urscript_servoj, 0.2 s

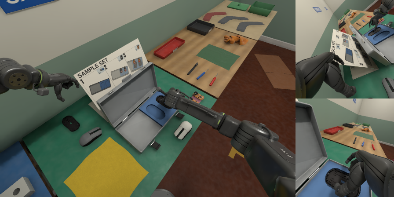R joints 45 26 -70 79 7 -59 115, 622 -99 69, 31 39 -87, 78 -63 0, 42, tips 13 2 100, 13 77 100, 5 37 62, -8 34 55, -18 33 50. L joints 110 78 -122 112 83 -40 10, 494 322 251, 0 -1 -100, -90 44 0, 46, tips 12 0 103, 13 -79 103, 5 -36 62, -8 -34 56, -18 -33 50. Torso joints 819. Base. Head 0 52. Camera 129 2 682, 61 0 -79, 0 -100 0
servoj([0.7801, 0.4458, -1.2131, 1.3859, 0.1226, -1.0251, 1.9989]) # right
rq_move(122) # right
set_thumb([0.013, 0.002, 0.100]) # right
set_index([0.013, 0.077, 0.100]) # right
set_middle([0.005, 0.037, 0.062]) # right
set_ring([-0.008, 0.034, 0.055]) # right
set_little([-0.018, 0.033, 0.050]) # right
servoj([1.9223, 1.3682, -2.1308, 1.9623, 1.4487, -0.7041, 0.1780]) # left
rq_move(110) # left
set_thumb([0.012, 0.000, 0.103]) # left
set_index([0.013, -0.079, 0.103]) # left
set_middle([0.005, -0.036, 0.062]) # left
set_ring([-0.008, -0.034, 0.056]) # left
set_little([-0.018, -0.033, 0.050]) # left
set_torso([0.819])
set_base([0.000, 0.000, 0.0000])
set_head([0.0000, 0.9091])

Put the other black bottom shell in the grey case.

servoj([0.7802, 0.4452, -1.2132, 1.3845, 0.1226, -1.0246, 1.9989]) # right
set_index([0.013, 0.076, 0.101]) # right
set_middle([0.006, 0.037, 0.061]) # right
set_ring([-0.008, 0.034, 0.056]) # right
set_little([-0.018, 0.033, 0.049]) # right
servoj([1.8139, 1.4015, -2.1489, 1.8121, 1.6830, -0.6010, -0.2468]) # left
rq_move(107) # left
set_thumb([0.012, 0.002, 0.102]) # left
set_index([0.012, -0.080, 0.103]) # left
set_middle([0.006, -0.037, 0.062]) # left
set_little([-0.018, -0.034, 0.050]) # left
set_base([0.000, 0.000, -0.0004])
set_head([-0.0019, 0.9087])
